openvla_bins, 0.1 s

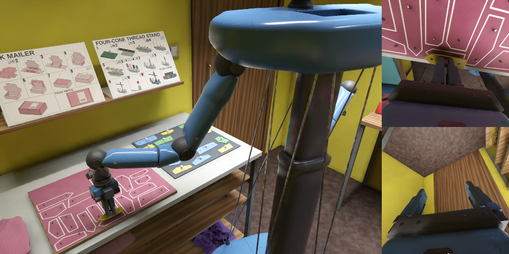R 740 -84 1583, -16 48 86, -95 16 -26, 94. L -310 322 1086, 10 93 36, 78 -30 55, 11. Base. Camera 846, -2 -89 -46

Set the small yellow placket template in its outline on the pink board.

128 128 128 128 128 128 255 129 131 129 128 128 128 0 128 128 128
